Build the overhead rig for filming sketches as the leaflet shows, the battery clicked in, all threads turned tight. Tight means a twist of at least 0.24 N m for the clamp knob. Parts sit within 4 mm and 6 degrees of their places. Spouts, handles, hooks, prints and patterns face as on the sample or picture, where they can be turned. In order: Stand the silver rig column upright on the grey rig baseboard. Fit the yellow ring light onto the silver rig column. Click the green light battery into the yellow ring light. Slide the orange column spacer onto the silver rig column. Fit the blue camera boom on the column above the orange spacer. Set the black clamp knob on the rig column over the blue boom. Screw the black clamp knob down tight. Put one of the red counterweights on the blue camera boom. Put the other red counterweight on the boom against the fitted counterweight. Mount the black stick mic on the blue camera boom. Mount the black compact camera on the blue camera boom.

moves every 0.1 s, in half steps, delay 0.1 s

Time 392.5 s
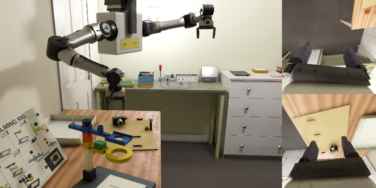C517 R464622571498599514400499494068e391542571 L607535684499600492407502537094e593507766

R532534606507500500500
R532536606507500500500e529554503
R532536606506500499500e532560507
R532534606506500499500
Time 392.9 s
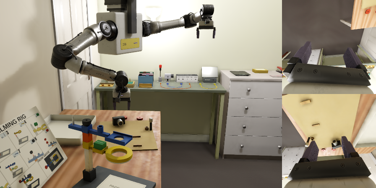C517 R471629593499598518400500494068e396554572 L607535684499600492407502537094e593507766

R531536608507500500500
R532536606507500500500
R532536606506500499500
R531538605506500499500
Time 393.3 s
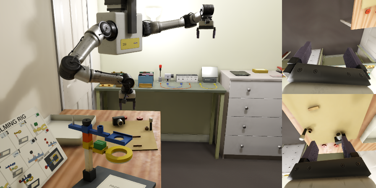C517 R477636615499598522400500494068e404570577 L607535684499600492407502537094e593507766

R531538605506500499500
R531538605506500502500
R531538605506500502500e550572548
R532538606506500499500e549568552
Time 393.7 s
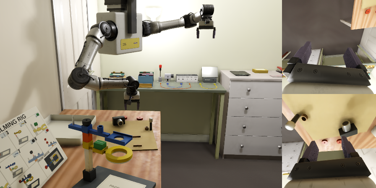C517 R483644637498596526400499494068e413586586 L607535684499600492407502537094e593507766

R531538605506500499500e547564558
R531540605506500499500
R530542602504500501500
R529542597504500501500
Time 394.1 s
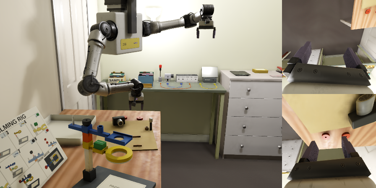C517 R489652656499596529400500494068e421596596 L607535684499600492407502537094e593507766

R526538587
R519532566
R510526543
R504516519
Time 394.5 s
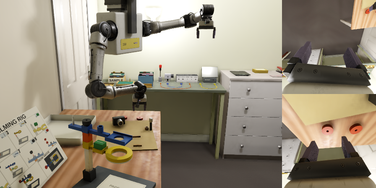C517 R493660673498595531400500494068e429606611 L607535684499600492407502537094e593507766

hold
hold
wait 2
R503518507e506502502
R504538512
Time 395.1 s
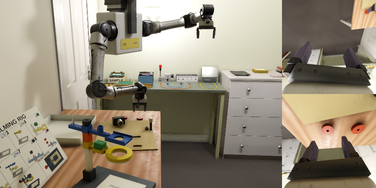C517 R493661674498595531400500494068e429607612 L607535684499600492407502537094e593507766

R503550517
R500550517
R500548517
R500544514
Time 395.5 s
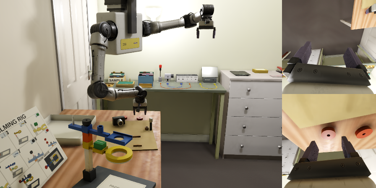C517 R494671677498595531400500494068e431609617 L607535684499600492407502537094e593507766

R499534512501500498500
R499526509
hold
R501504503
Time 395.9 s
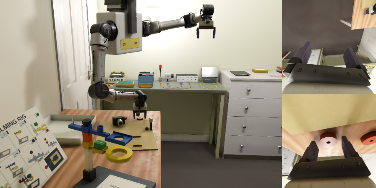C517 R494678680499595531400500494068e431610620 L607535684499600492407502537094e593507766

hold
hold
R500500500500500500472
hold
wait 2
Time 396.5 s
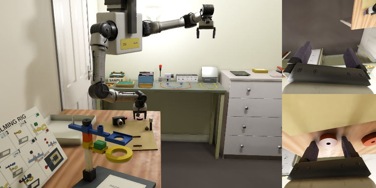C517 R494678680499595531400501494068e431610620 L607535684499600492407502537094e593507766

hold
hold
hold
hold
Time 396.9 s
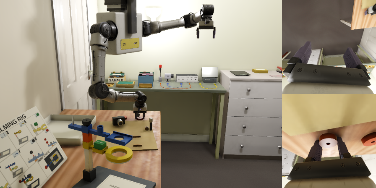C517 R494678680499595531400501494045e431610620 L607535684499600492407502537094e593507766

R500496500500500500493
R499474497e500494486
R497448491
R490428472500498500500
R481418453500494500500
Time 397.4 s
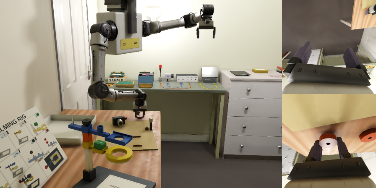C517 R493671679499595531400501494045e429608615 L607535684499600492407502537094e593507766

R473420433500488500500
R469426421500482500504e474454420
R464434413502478501500e476446414
R462438409502474501500e474440417
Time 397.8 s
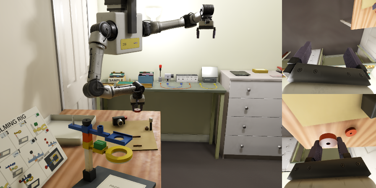C517 R488655664496595531401501485045e424599599 L607535684499600492407502537094e593507766

R459444407499472502500e468434423
R460448406499472502500e467428427
R461450404500472500500
R461452401500472500500
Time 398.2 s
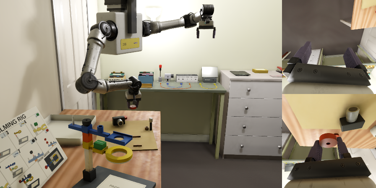C517 R480643645490595530406500466045e417584584 L607535684499600492407502537094e593507766

R458454402500472500500
R459456403502472501500
R459456400502472501500
R460458398500472500500
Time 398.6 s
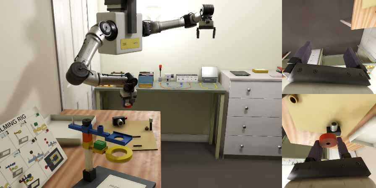C517 R471634625484595528415501447045e407567574 L607535684499600492407502537094e593507766

R457460399500470500500
R459460400500470500500
R457460399499472502500
R457462399499472502500
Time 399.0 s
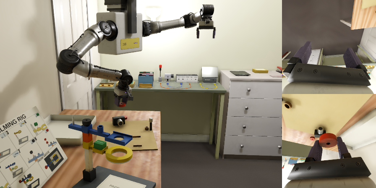C517 R463625604479595524428501431045e398551570 L607535684499600492407502537094e593507766

R458462397500472500500
R458464397500472500500
R457464396500472500500
R458466397500470500500
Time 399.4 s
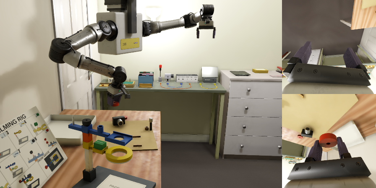C517 R454618582474595519443501418045e391538569 L607535684499600492407502537094e593507766

R458466397500470500500
R457468396499470502500
R457466396499472502500
R458468397500472500500
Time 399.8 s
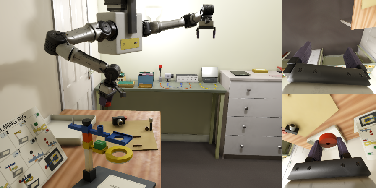C517 R445611561470595514461501408045e387531570 L607535684499600492407502537094e593507766

R458470394500472500500
R458472394500470500500
R458472394498470499500
R458472394497472501500
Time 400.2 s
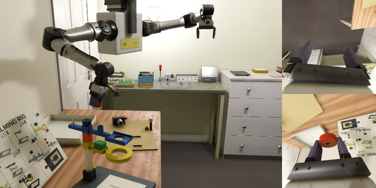C517 R437605539468595508481502402045e386527571 L607535684499600492407502537094e593507766

R456474393499472502500
R458476394499474502500
R459480396500478500500
R462484399500484500500
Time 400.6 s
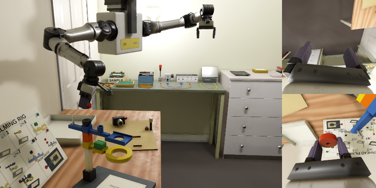C517 R428599517467594502499502400045e388530570 L607535684499600492407502537094e593507766

R468490416499490502500
R475496433497494501500
R483500450
R487502465
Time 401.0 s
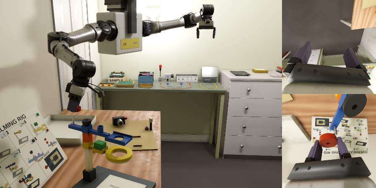C517 R422597502467594500505502400045e393534568 L607535684499600492407502537094e593507766

R495504482499498502500
hold
hold
hold
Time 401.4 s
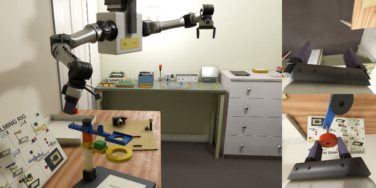C517 R421598497467594499507501400045e396536567 L607535684499600492407502537094e593507766

R501506498e504496498
R502514497
R504518498
R502518501
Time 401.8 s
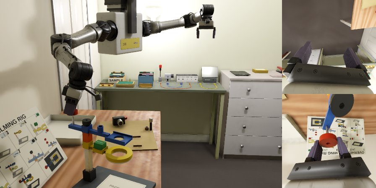C517 R421599497467594499507501400045e397536566 L607535684499600492407502537094e593507766

R500518500
R500518500
R500524500
R500528500
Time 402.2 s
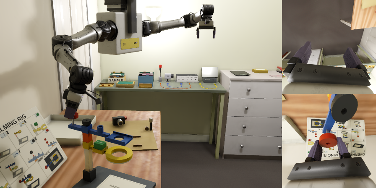C517 R421604497467594499507501400045e398538566 L607535684499600492407502537094e593507766

R500530500
R500528500
R500524500
R500520500
